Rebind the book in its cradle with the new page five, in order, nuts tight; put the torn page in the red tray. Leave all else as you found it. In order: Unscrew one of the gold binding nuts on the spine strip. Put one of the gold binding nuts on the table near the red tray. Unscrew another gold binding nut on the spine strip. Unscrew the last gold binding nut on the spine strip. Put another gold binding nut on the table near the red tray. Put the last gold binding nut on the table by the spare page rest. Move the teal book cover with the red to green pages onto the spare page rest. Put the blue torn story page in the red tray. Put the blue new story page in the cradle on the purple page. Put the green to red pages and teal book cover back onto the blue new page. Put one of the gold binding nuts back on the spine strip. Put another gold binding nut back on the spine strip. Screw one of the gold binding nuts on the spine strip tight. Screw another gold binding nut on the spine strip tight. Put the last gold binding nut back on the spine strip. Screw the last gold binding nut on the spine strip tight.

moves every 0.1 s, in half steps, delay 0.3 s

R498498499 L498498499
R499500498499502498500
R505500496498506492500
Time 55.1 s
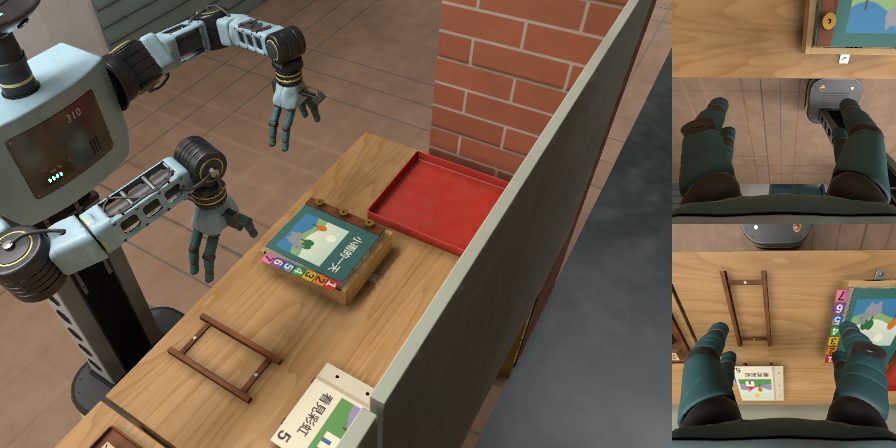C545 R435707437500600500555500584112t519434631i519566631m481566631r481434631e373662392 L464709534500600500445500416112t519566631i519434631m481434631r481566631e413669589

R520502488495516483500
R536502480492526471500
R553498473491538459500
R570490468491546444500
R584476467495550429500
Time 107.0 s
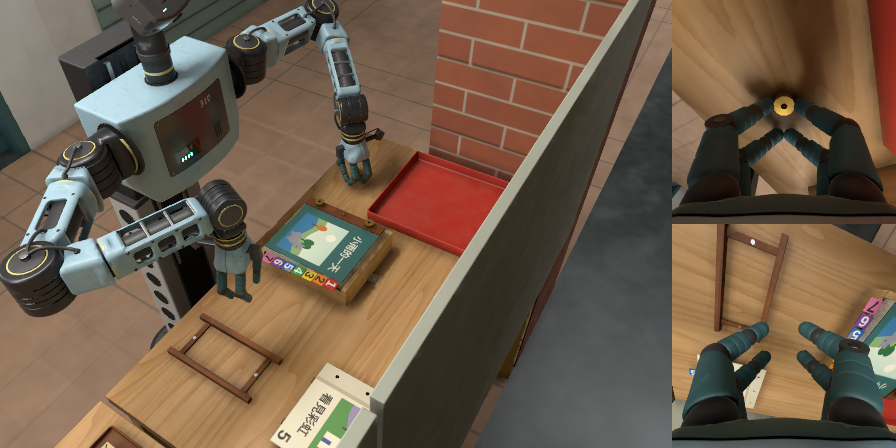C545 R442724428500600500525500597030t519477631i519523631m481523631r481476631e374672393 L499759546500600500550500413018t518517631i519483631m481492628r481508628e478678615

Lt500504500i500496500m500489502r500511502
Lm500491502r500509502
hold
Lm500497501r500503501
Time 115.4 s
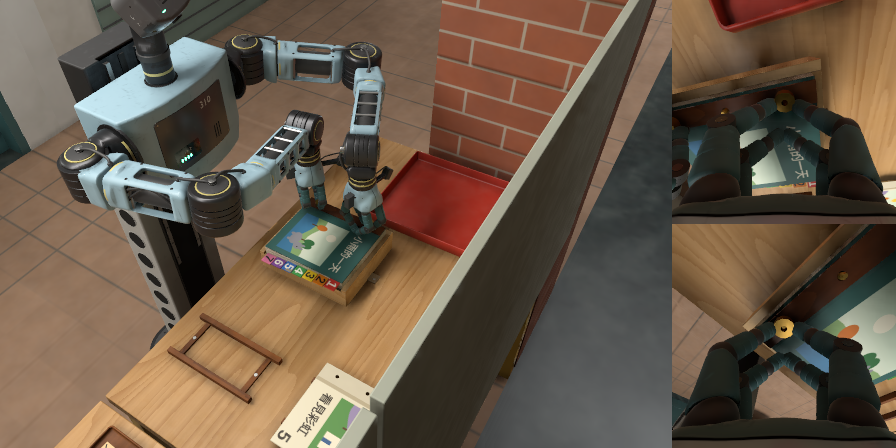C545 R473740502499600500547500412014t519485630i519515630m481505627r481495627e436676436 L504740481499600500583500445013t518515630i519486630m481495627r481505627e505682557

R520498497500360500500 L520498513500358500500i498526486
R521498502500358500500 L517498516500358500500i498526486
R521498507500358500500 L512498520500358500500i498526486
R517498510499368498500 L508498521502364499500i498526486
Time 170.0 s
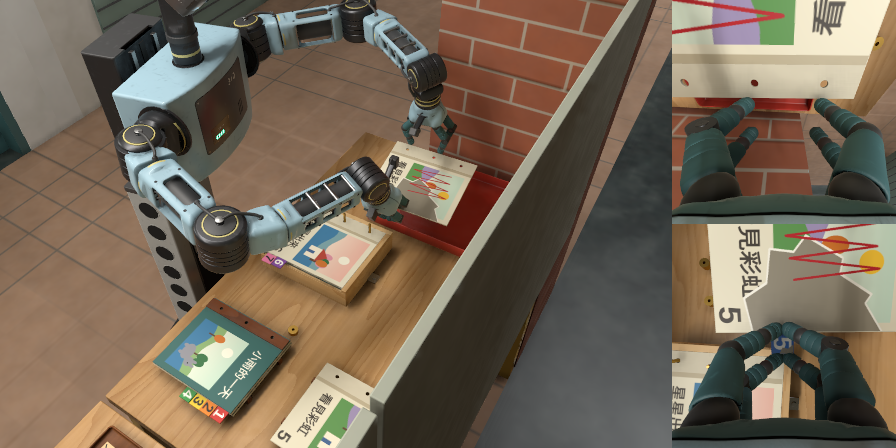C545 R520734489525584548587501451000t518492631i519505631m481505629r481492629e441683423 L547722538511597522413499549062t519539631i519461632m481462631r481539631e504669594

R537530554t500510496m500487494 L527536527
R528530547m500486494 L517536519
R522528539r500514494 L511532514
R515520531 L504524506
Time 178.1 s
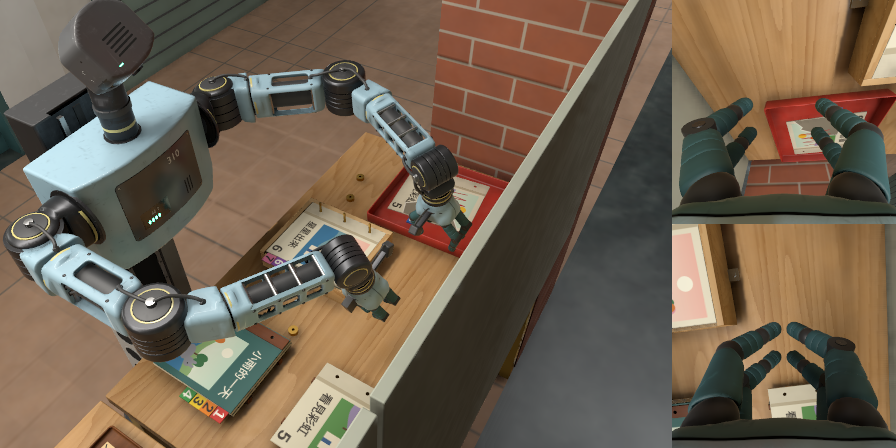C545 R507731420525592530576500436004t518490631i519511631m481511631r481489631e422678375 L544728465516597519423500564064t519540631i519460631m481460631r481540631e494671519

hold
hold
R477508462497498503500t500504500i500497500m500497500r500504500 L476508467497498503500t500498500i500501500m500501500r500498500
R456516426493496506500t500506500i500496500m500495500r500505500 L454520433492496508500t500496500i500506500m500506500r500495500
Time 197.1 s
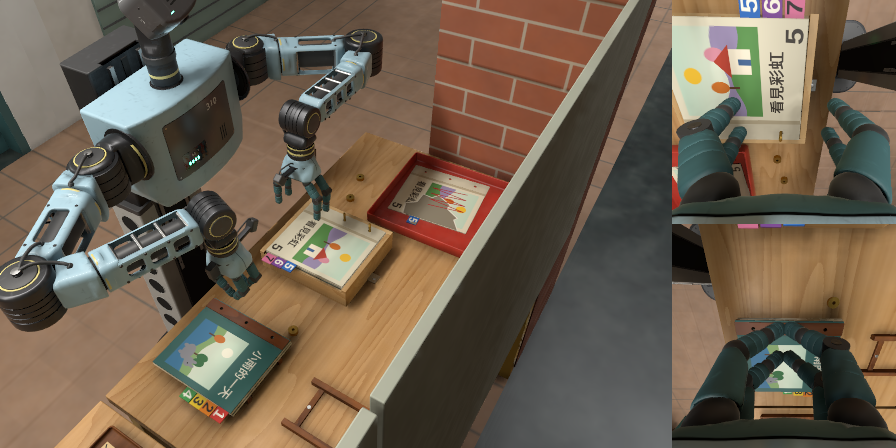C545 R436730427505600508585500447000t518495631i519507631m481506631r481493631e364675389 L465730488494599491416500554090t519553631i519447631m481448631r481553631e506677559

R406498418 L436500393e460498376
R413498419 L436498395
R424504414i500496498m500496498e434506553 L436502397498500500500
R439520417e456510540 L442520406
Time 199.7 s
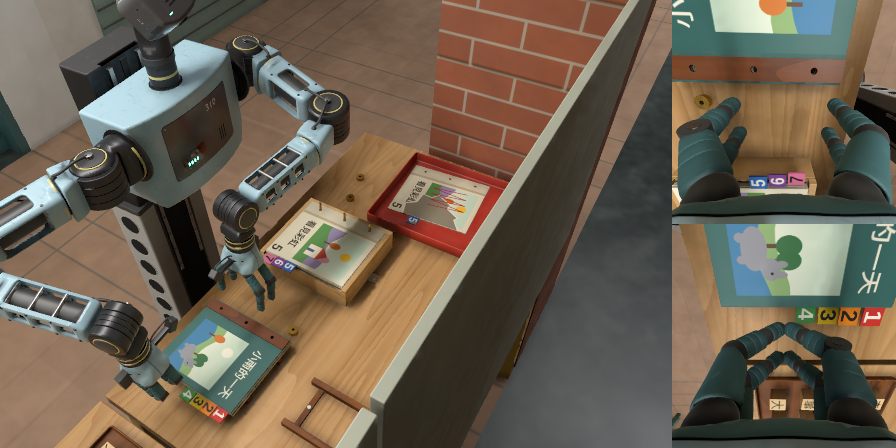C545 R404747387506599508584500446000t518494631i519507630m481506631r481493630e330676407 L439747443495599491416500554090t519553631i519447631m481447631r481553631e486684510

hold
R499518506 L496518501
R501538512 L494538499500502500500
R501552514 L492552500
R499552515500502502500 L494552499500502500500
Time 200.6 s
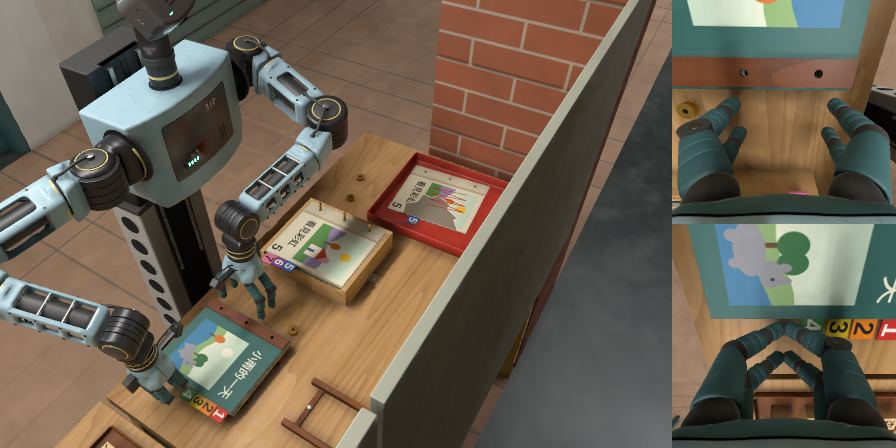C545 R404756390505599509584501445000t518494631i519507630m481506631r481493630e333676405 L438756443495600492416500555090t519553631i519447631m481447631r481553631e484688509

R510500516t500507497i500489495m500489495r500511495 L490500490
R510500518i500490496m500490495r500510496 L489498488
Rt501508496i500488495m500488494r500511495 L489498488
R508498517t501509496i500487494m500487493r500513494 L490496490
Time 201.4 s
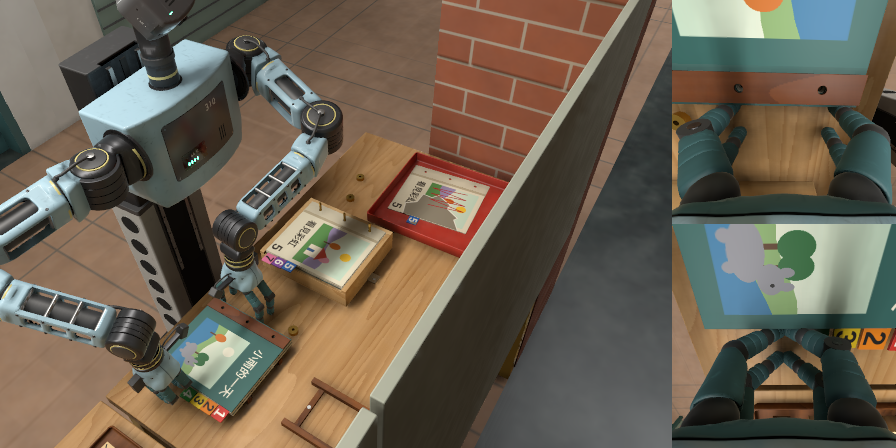C545 R405758391505600508583501444000t518495630i519507630m481505630r481494630e333676404 L437758441495600493416500554091t517554631i519447631m481447631r481553631e482689508

Ri500484492
R508496517r500515493
Lt504499501
hold
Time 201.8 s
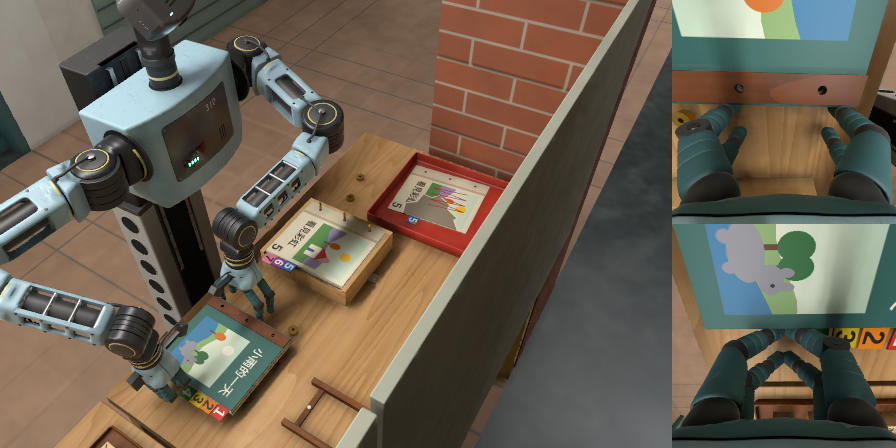C545 R405756391505600508583501444000t518495630i519506631m481505630r481494630e333676405 L437756441495600493416500554091t517554631i519447631m481447631r481553631e483688508

hold
Lt504498500
hold
Lt504498500i500499501
hold
R508494519 L490490492
R511480522e502508502 L493476495t504498500
R516464525 L498460498
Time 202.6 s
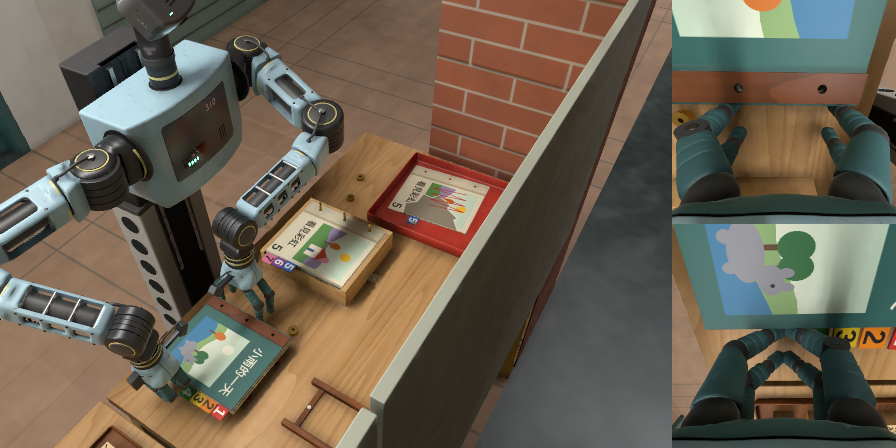C545 R405756391504600508583501444000t518496630i519507631m481505631r481494630e333676405 L437756441495600493416500555090t518554631i519447631m481447631r481553631e483688508

R519452531 L501448504
R525448538 L506444511
R534450550 L515446521i500499499
R544454560 L526452533
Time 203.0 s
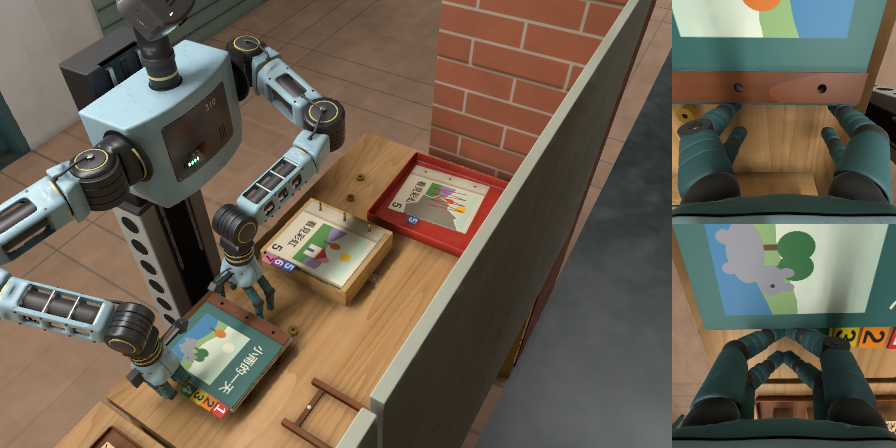C545 R406752392505600508583501444000t518496630i519507631m481505631r481494630e332676406 L438752442495600493416500555090t519553631i519447632m481447631r481553631e485685509

R553462572502496498500 L537460545t503498500
R558470579 L542468552
R561474583 L545472556
R561476583 L545472556
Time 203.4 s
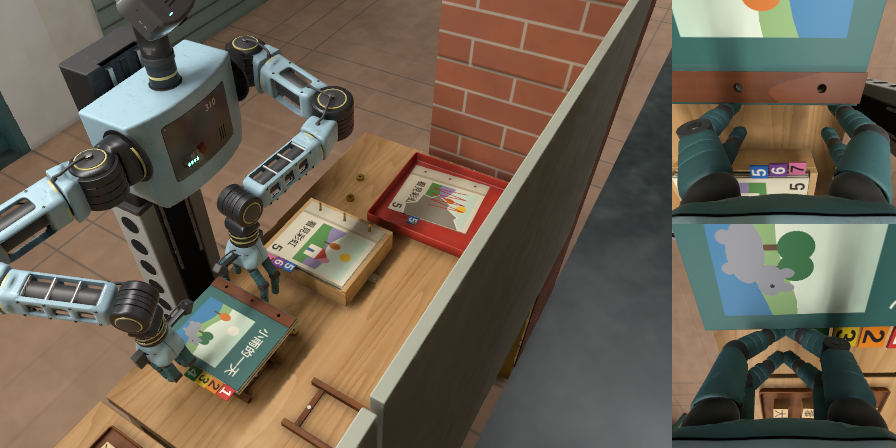C545 R410744397505600508583500444000t517496630i519507631m481505631r481494630e333676404 L442745447495600493416500555090t519553631i519447631m481447631r481553631e489682513

R561476583 L545472556
R561476583 L545472556t502499500
R562474585 L545474556498500500500
R562476585 L545474556
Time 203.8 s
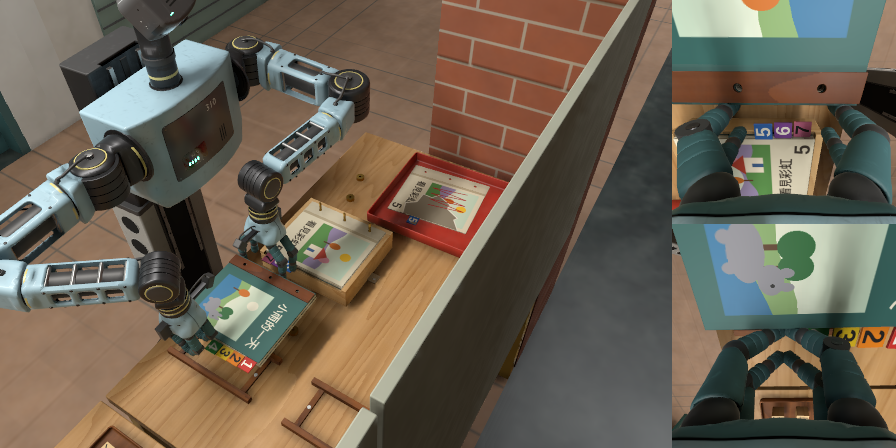C545 R420740408505600507583500445000t517496630i519507631m481505631r481494630e342676398 L452740459495600492416500555090t519553631i519447631m481447631r481553631e498679526

R561478583e600490470 L543476556e513490540
R559482581502496498500 L543480554e514494571
R558486577 L542486550e512498571
R556492578 L540490551
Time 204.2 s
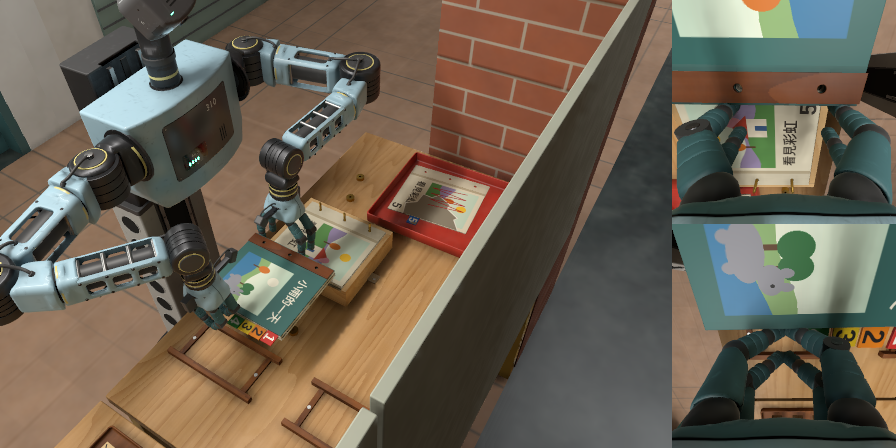C545 R430736420504600507583500445000t517496630i519507631m481505631r481494630e355676392 L462736471495600493416499554090t518553631i519447631m481447631r481553631e504677540

R553498574 L537496547t503499501
R553500572 L536500543
R550504569 L534504542
R548506569 L533508540
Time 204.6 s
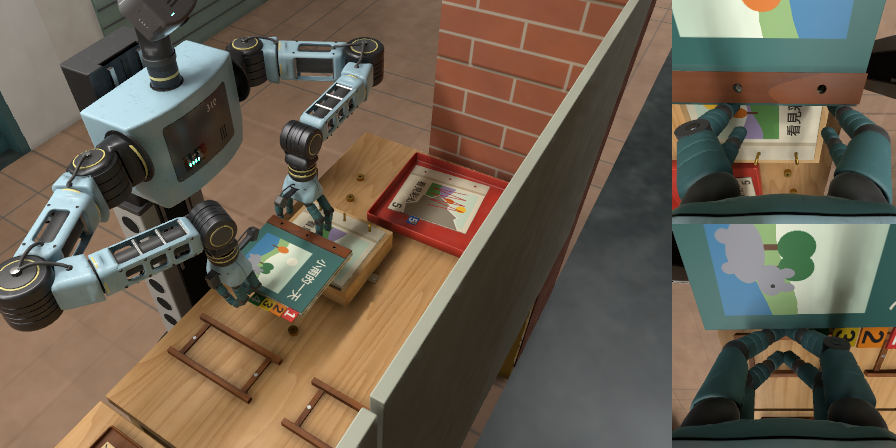C545 R441734433504600507584500445000t517496630i519507631m481505631r481494630e376674388 L472734484494600493416499554091t518553631i519446631m481447631r481553631e506677559

R545508564 L529508537
R541506556 L525506529
R533504546 L514504519
R522500536 L506502509t504499500
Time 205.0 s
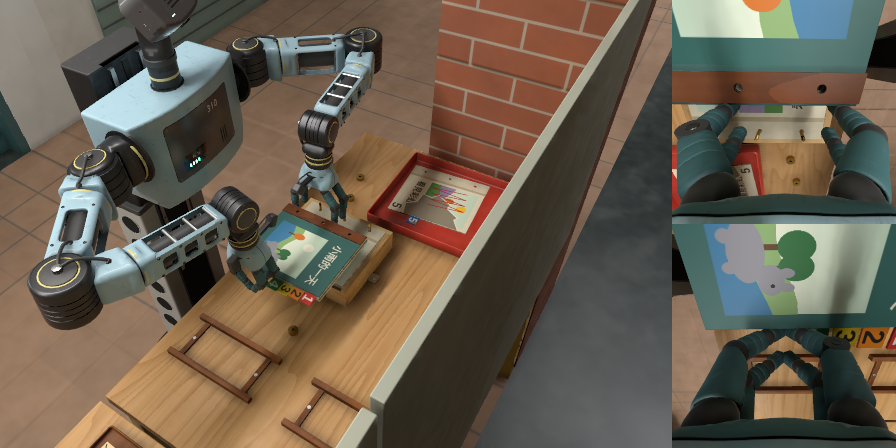C545 R448735441504600507584500445000t517496630i519507631m481505631r481494630e387674388 L479735492494600493416499554091t518553632i519447631m481447631r481553631e506677569

R514498526
L492496492
hold
Li500499501
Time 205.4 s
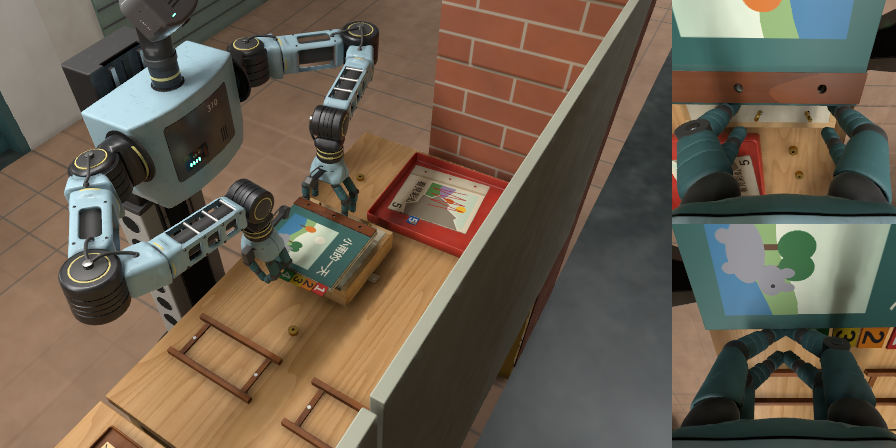C545 R453737448504600507584500445000t517496630i519507631m481505631r481494630e397674390 L484737499494600493416499554091t518553632i519447631m481447631r481553631e504678577

Lt504498500
Lt504498499i500499500
hold
hold
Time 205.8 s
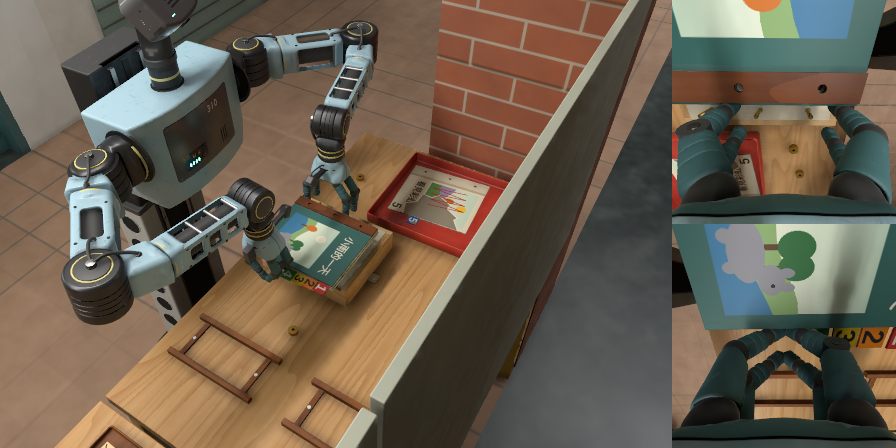C545 R453737448504600507584500445000t517496630i519507631m481505631r481494630e397674390 L485737499494600493416499554091t518554631i519447631m481447631r481553631e504678577

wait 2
R512496528 L496496499
R519496541 L503496512t503498501
R525496550 L509496523
R526496552 L509498525
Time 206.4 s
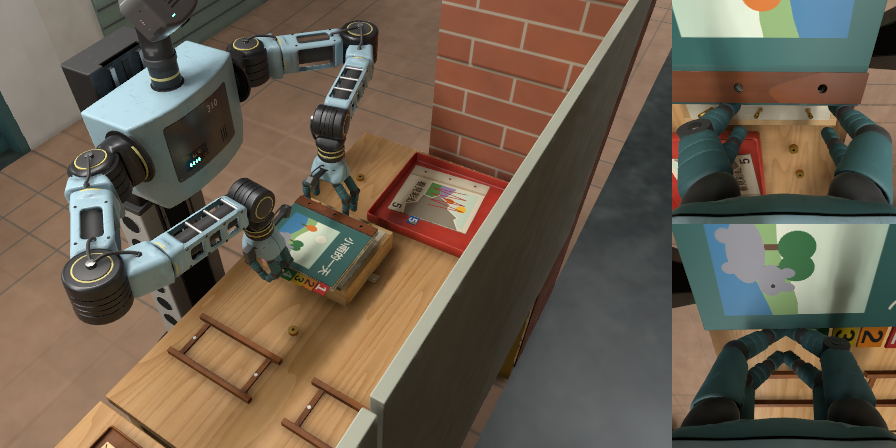C545 R453737448504600507584500445000t517496630i519507631m481505631r481494630e397674390 L485737499494600493416499554090t519553630i519447631m481447631r481553631e504678577

R525496548 L507498521
R522496542 L503496516
R516496535 L500496508i500498499
R512496528 L498496500
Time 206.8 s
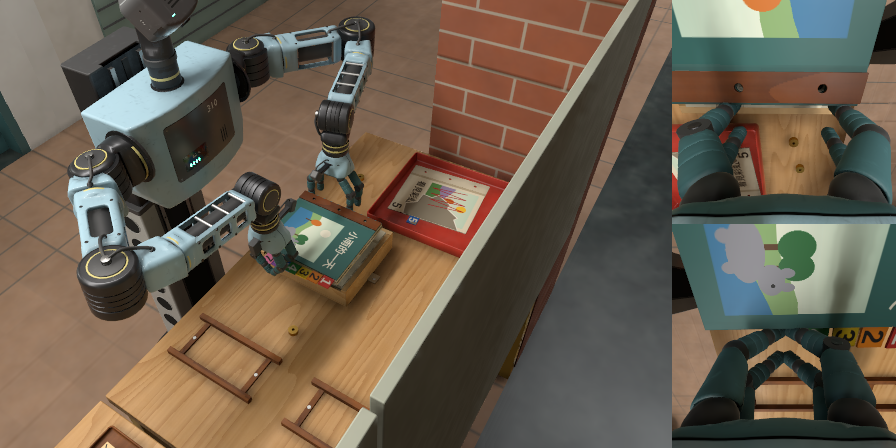C545 R456737454504600507584500445000t517496630i519507631m481505631r481494630e405674393 L488737505494600493416499554090t519554631i519447631m481447631r481553631e501678585

R509498523 L494500493
R508502517 L492504490t502498501
R507508515 L489508488
R505512515 L489512488
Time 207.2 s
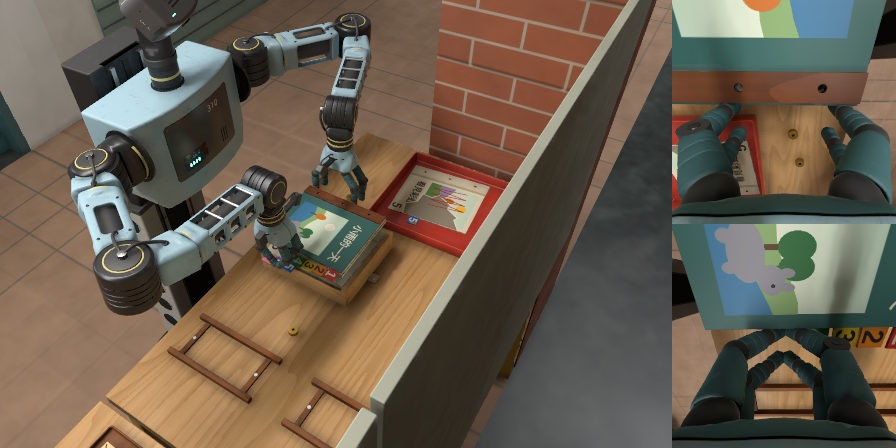C545 R458737458504600507584500445000t517496630i519507631m481505631r481494630e408675395 L490737509494600493416499554090t519553631i519447631m481447631r481553631e500678588

R505512515 L489510488
R505508515 L489508488t503499500
R505506513 L489506486i500499500e506496489
R505502513 L489504486
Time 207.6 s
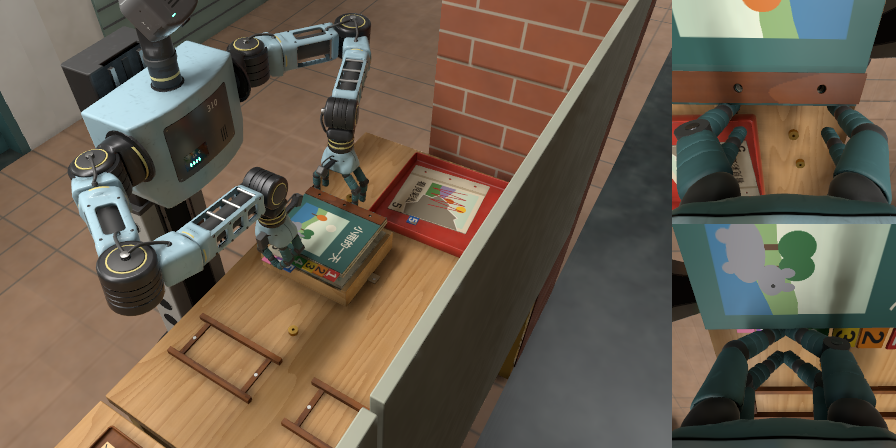C545 R459739458504600507584500445000t517496630i519507631m481505631r481494630e409676395 L490739509494600493416499554090t518553632i519446631m481447631r481553631e500679588

R505500513
L489500488
Lt504499499
hold
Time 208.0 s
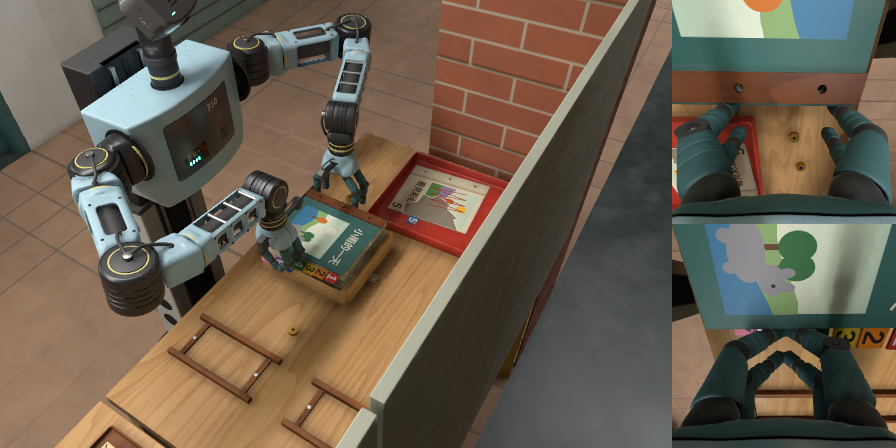C545 R458741458504600507584500445000t517496630i519507631m481505631r481494630e409676395 L490740509494600493416499554091t518553632i519447631m481447631r481553631e500678588

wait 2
R505498511 L489500488
R504500509 L489502488
R504502509 L492504490
R504502509 L494506491t503499501
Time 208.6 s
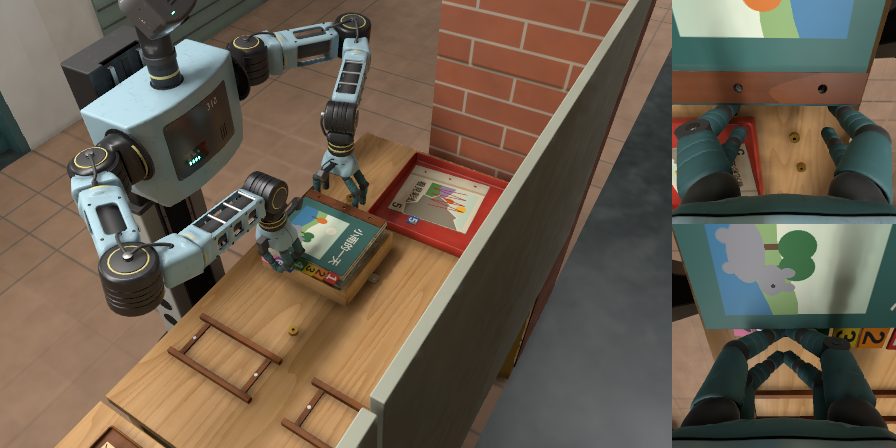C545 R458741458504600507584500445000t517496630i519507631m481505631r481494630e409676395 L490741509495600493416500554091t519553631i519446631m481447631r481553631e500678588

R504502509 L494506493
R502502510502498500500 L495508495i500500501
R502502510 L493510497
R500502510 L491510496
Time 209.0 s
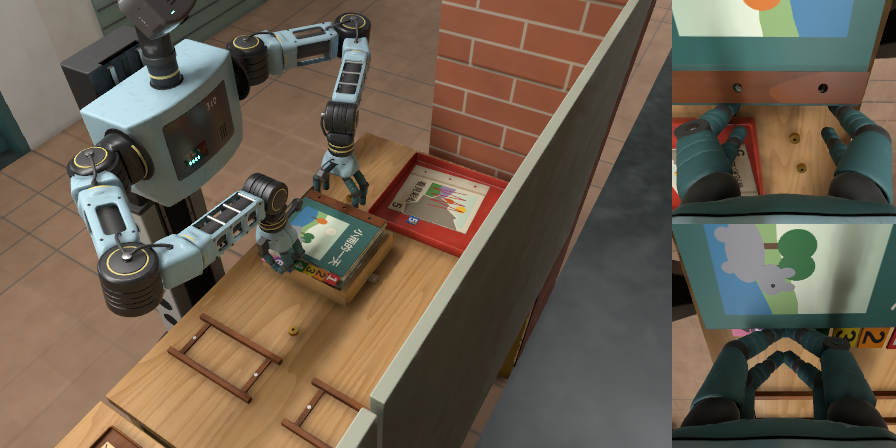C545 R459742458505600507584500445000t518496630i519507631m481505631r481494630e408676395 L490741509495600492416500554091t519554631i519446631m481447631r481553631e499679589

R500502508 L490510494t502498501
R500502508 L490510494
R501502506 L492510492
R503502505 L494510491t501498500i500502500
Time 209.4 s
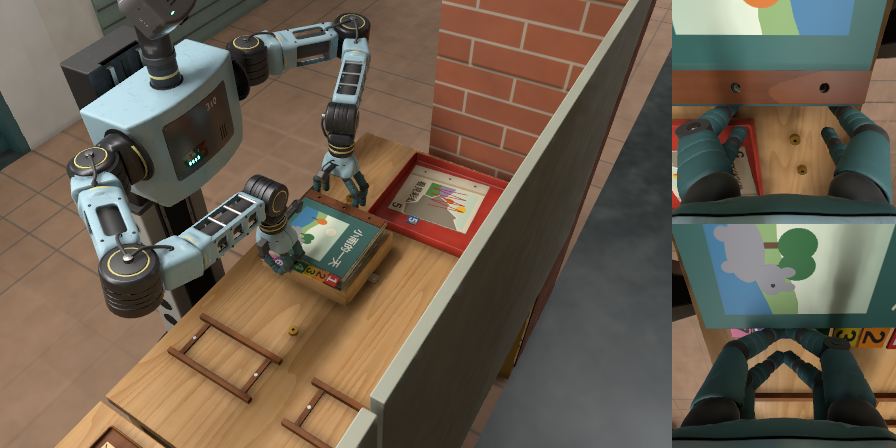C545 R458743458504600508584500445000t518496630i519507631m481505631r481494630e409677395 L490742509494599492416500555092t520554631i519445631m481447631r481553631e499679589

R506502507 L496506493t499497501i500505501m500505501r500495501
R504502509 L497504495t499492501i500512501m500512501r500488501
L495504497t499487501i500518501m500519501r500481501
R502500510 L493504497m500515500
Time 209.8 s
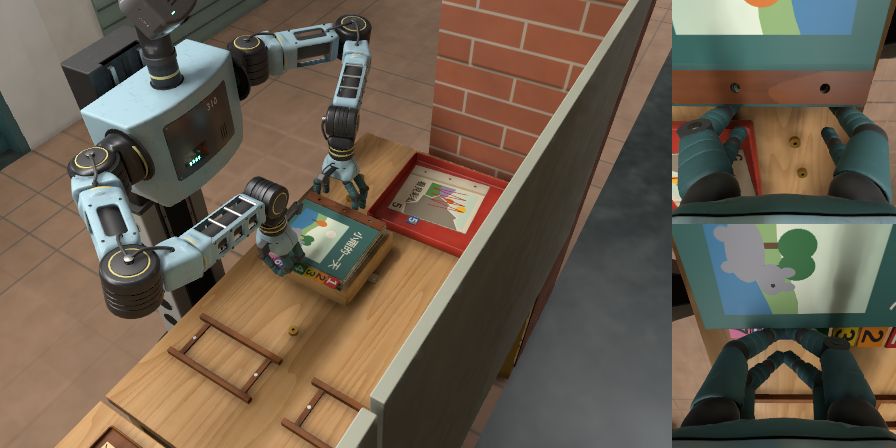C545 R458744458504600508584501446000t518496630i519507631m481505631r481494630e408677395 L490744509494599492416499555091t520554631i519447632m481448631r481553631e499680588

R502502508 L491504496t501494500i500511500m500504500r500496500
L491504496t501500500i500505500m500495500r500505500
R501500506 Lt501502500i500501500m500491500r500509500
L492502493t501503499i500499500m500491499r500509499
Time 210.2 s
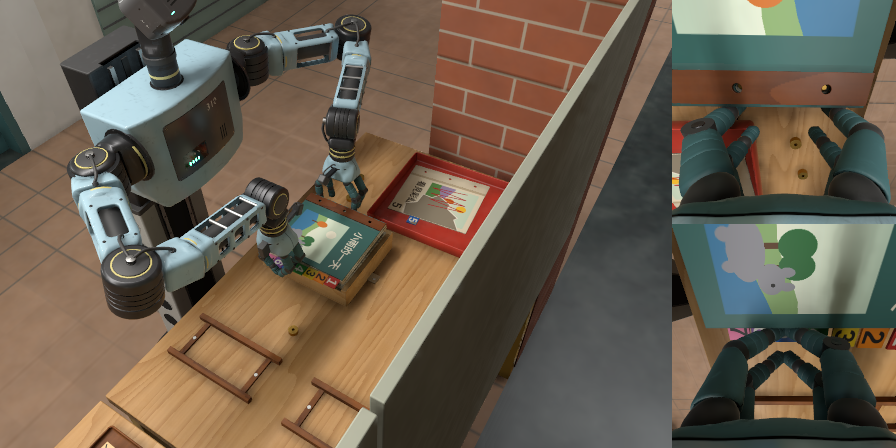C545 R458745458504600508584501446000t518496631i519506631m481505631r481494630e409678395 L490745509494600492416500554076t518546632i519454632m481464632r481536633e499680589

Li500499500m500492499r500507499
Lt501503499i500499500m500494499r500506499
Lt501503500i500498500m500495500
Lr500504500
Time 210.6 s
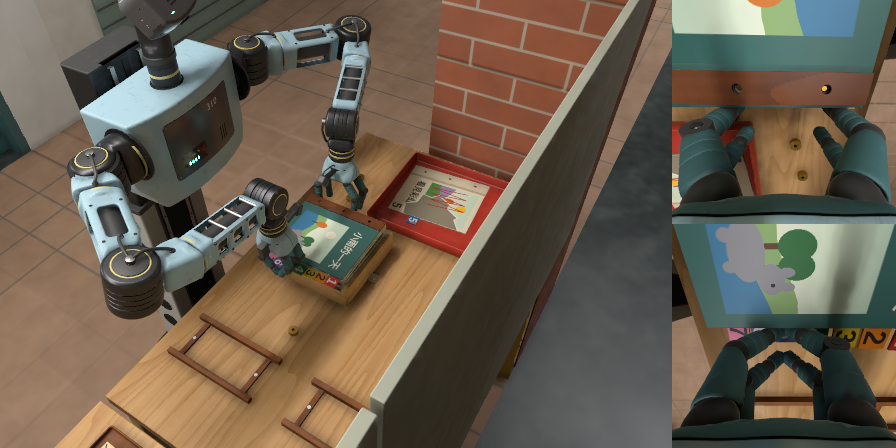C545 R458745458505600508584500446000t518496631i519506631m481505631r481494630e409678395 L490746509494599492416500554080t518548632i519452632m481456632r481545632e499680589

Lt501503500i500497500
L493498495m500498500
hold
Lr500501500
R498500500t501507497i500488495m500489495r500511495 L496498501t501504500i500497500m500499500r500502500
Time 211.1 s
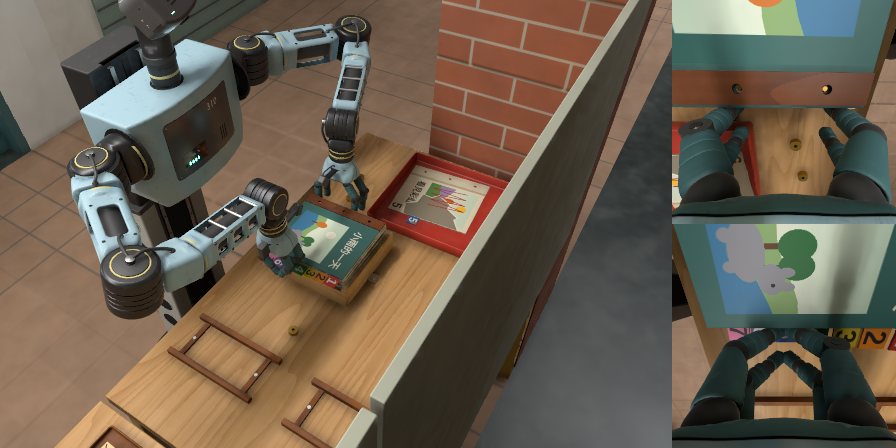C545 R458745458505600508584500446000t518496631i519506631m481505631r481494630e408678395 L490746509495599491416500554082t518549632i519451632m481449632r481551632e499680589

R495500495t501499499i500497498m500498498r500502498 L499500506t501505499i500495499m500497499r500503499
R494500493t501495500i500503500m500504500r500496500 L502500508t501505499i500494499m500496499r500504499
R492498493t500495500i500504500m500505500 L502496508t501504499
R495490495r500497501 L501488506t500502500
R495478497t500498501i500502501 L501476504i500499500
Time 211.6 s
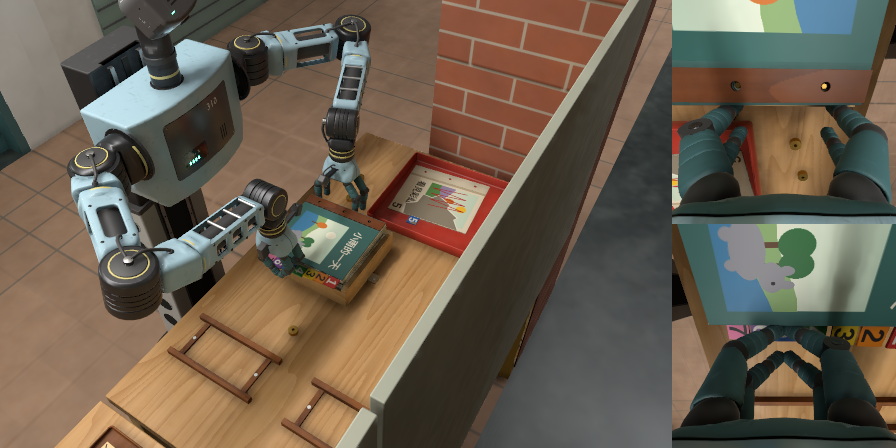C545 R458745458505600508584500446000t518494631i519507631m481506631r481493630e408678395 L490746509494599491416500554088t518552631i519448631m481447632r481553631e499680589

R498462498 L498462502
R498454500 L498454500
R498464500 L498464500
hold
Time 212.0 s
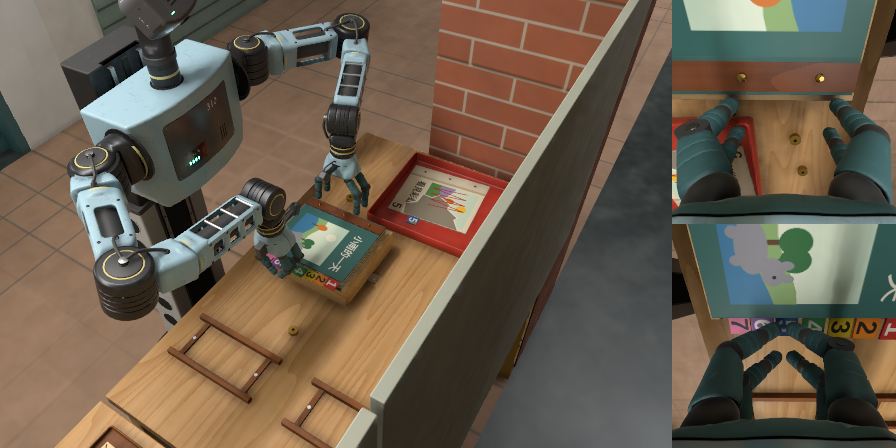C545 R457742457505600508584500446004t518490631i519510631m481510631r481490631e407677394 L491743510494599492416500555094t519555631i519445631m481445631r481555631e498680590

hold
hold
hold
hold
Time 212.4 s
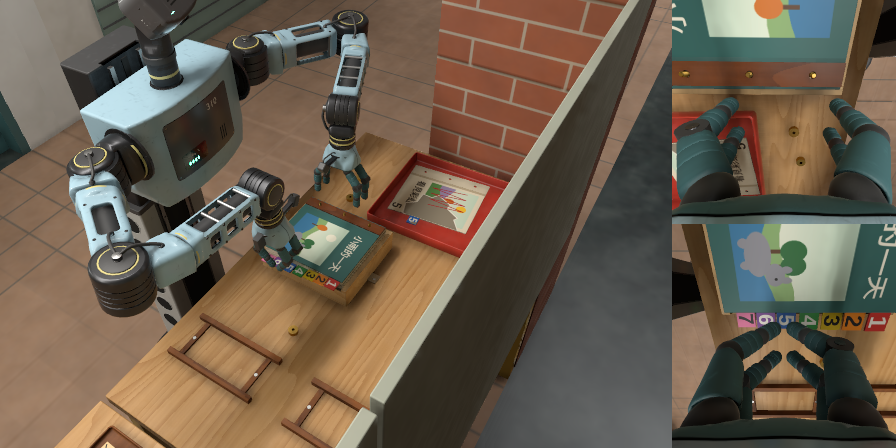C545 R457737457505600508584500446005t519490631i519510631m481510631r481490631e406674394 L491738510494599492416500555094t518555631i519445631m481445631r481555631e498678591

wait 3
R498500498 L498500498
hold
hold
L498498498
hold
hold
R504480460498496500500t500495500i500505500m500505500r500495500 L496482519502454500500t500494500i500507500m500506500r500493500
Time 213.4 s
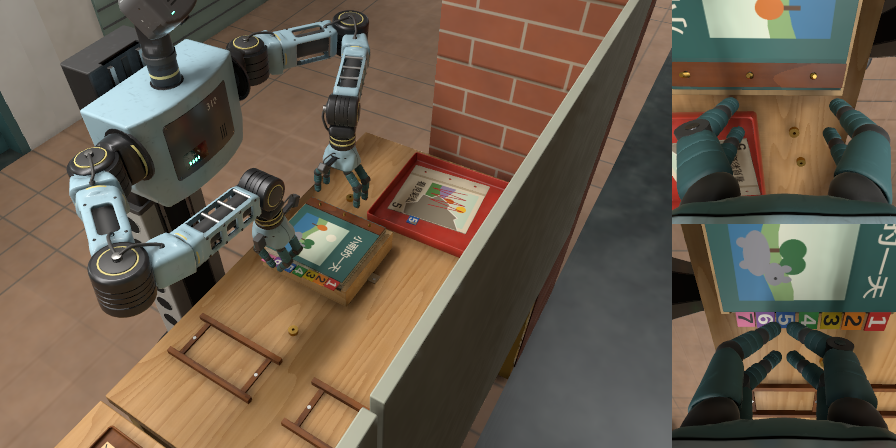C545 R457737456505600508584500446005t519490631i519510631m481510631r481490631e406675394 L491738510494599492416500555094t518555631i519445631m481445631r481555631e498678591

R509464422497490503500t500487500i500513500m500513500r500487500 L496468538504408499500t500488500i500513500m500512500r500487500
R515466390495488503500 L501466549506378499500t500488500i500513500m500512500r500487500
R515484382493486504500m500508500 L510476547506370499500t500488500i500512500m500512500r500488500
R516510388493488504500 L520490543506370501500t500488500i500512500m500512500r500488500e480494531
R515532400493488504500 L523502540506370501500t500488500i500512500m500512500r500488500e483496524
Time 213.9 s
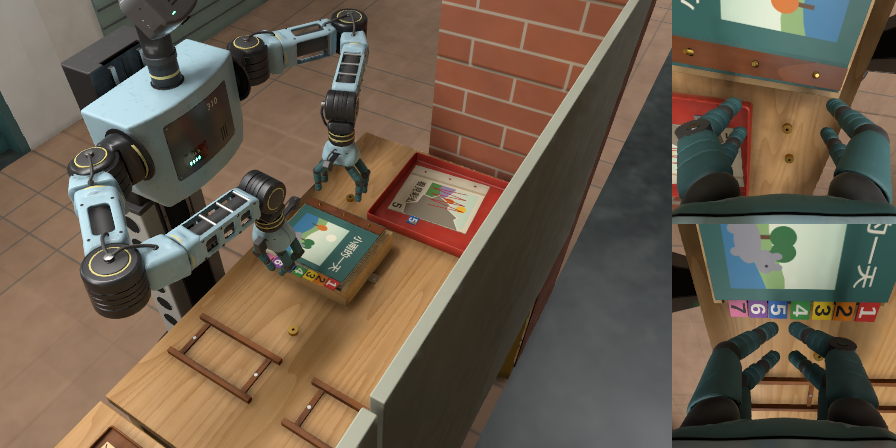C545 R459734450504600508586500448014t519484632i519515631m481515631r481485631e402673392 L491735513496600491405499532083t518549631i519450631m481450631r481549631e497677594

R511548428493490504500 L516516537505370503500t500488500i500512500m500512500r500488500e486498519
R506556452492492502500 L507530533505370503500t500489500i500512500m500512500r500488500
R504554472494492501500 L497540525503376503500t500498500i500504500m500504500r500496500
R502548483496494501500 L491548514503386503500t500494499i500510498m500510498r500490498
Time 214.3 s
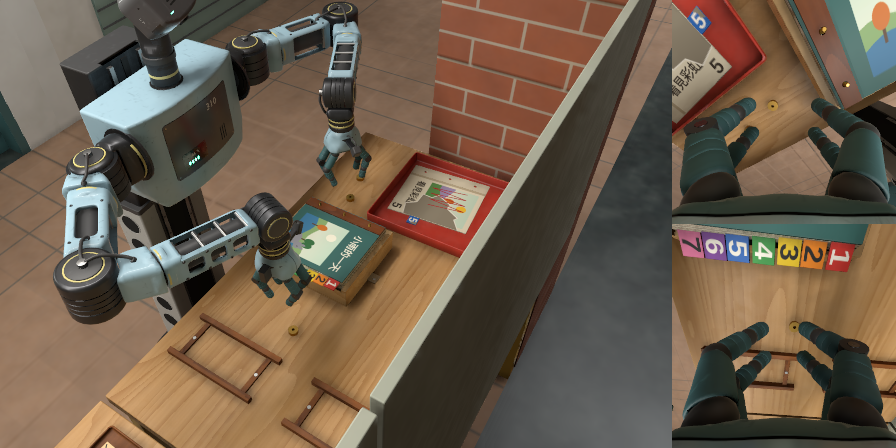C545 R462734430501600504589501455030t519477631i519523631m481523631r481477631e395674390 L494732521503600495412500452053t518534631i519465631m481464631r481535631e492676600

R500538490496496501500 L486546509503400503500t500498500i500502500m500502500r500498500
R498528492 L487542505501414504500t500494499i500507499m500507499r500493499
R499516496498498498500 L487532505501430504500t500500501i500499501m500499501r500501501
L489526505500444502500i500499501m500500501
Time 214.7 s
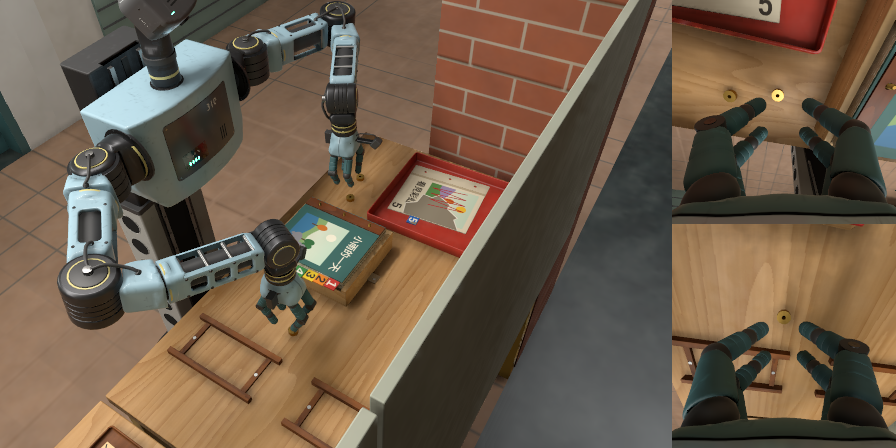C545 R463744423499600501592501460030t519477631i519523631m481523631r481477631e395677390 L495739526502600499472500404035t518526631i519475631m481474631r481525631e490677602

R498500500 L491520504500458502500
L495514503500470500500i500499500r500501500
L496508501500482500500
hold
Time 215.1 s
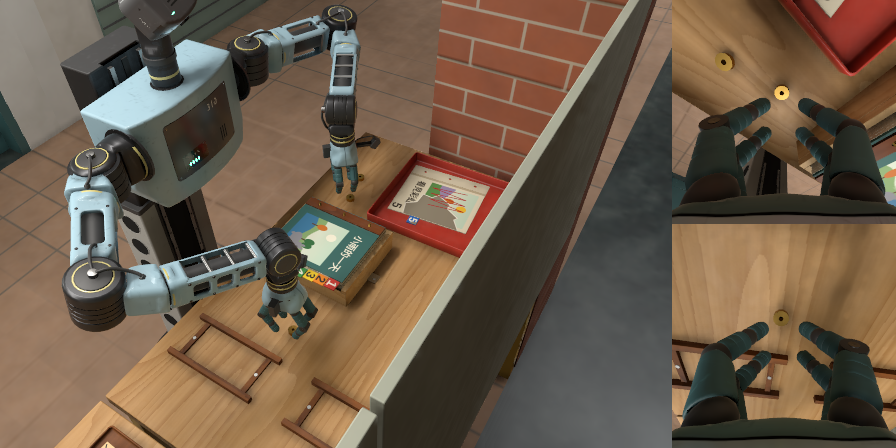C545 R463748422500600500592500461030t519477631i519523631m481523631r481477631e395678390 L493746527500600500520500402029t518523631i519478631m481477631r481522631e491680602

hold
L498498500t500500499
hold
hold
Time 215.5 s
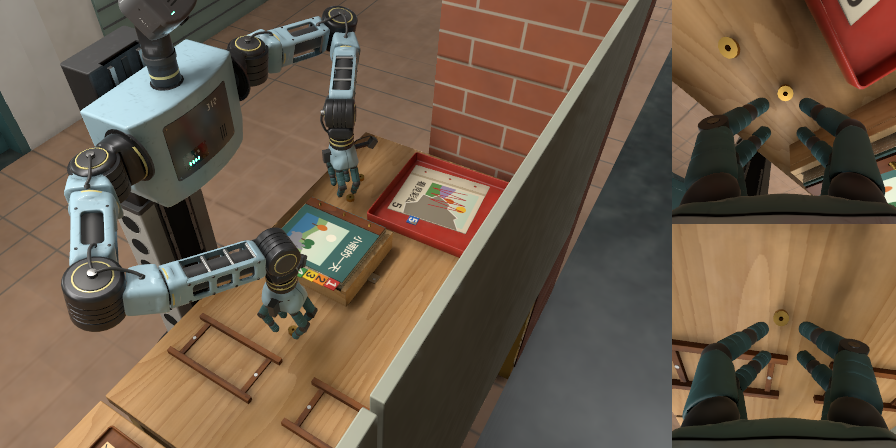C545 R463748422500600500592500461030t519477631i519523631m481523631r481477631e395678390 L492748527500600501534501406030t518523632i519477631m481477632r481523631e491680602

hold
R494516499 L496516501
R491534498 L496536499498500500500
R491548498 L496548499
R493548497 L496548499
R496538499e507508503 L496538501
R496524501 L498524500
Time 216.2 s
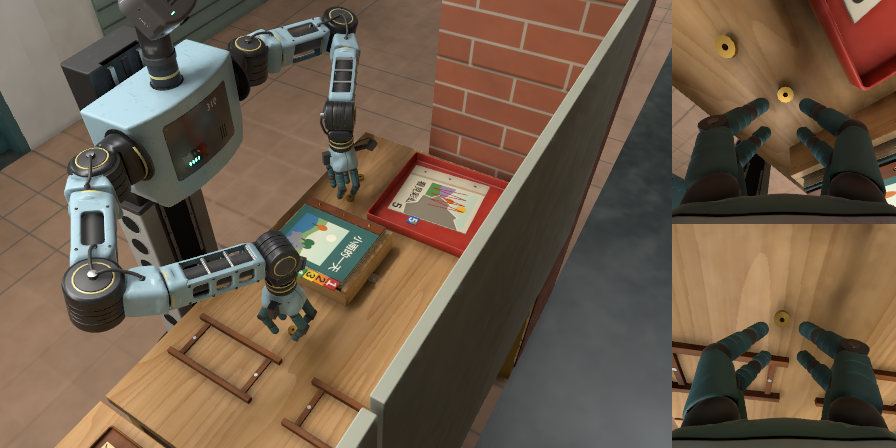C545 R462751422500600500592500461030t519477631i519523631m481523631r481477631e395679390 L492751527500600500534500406030t518523631i519477631m481477632r481523631e491681602

R498512500 L498512500500500498500
Rt500507500i500493500m500494500r500507500 Lt500495500i500506500m500506499r500494500
Rt500503499i500497499m500498499r500503499 Lt500489500i500511500r500489500
Rt500506498i500491498m500492498r500509498 L498500500
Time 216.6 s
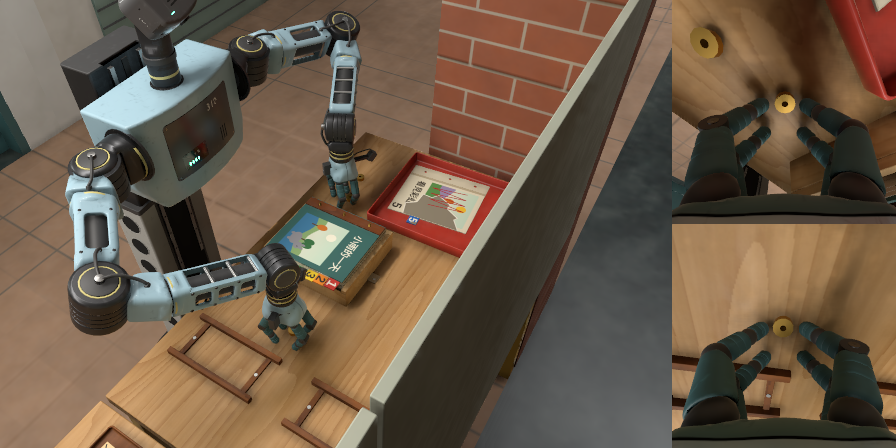C545 R462758421500600500592500461030t519477631i519523631m481523631r481477631e395681390 L491758527499600500534500406030t518523631i519477631m481477632r481523631e491683601

Rt500506498i500490497m500491497r500509497 Lt500496500i500505500m500505500r500495500
R498500500m500492498 Lt500502500i500500499m500504500r500497500
Ri500494498 Lm500504500
Rt500504499 Lt500497499i500504499m500501500r500498499
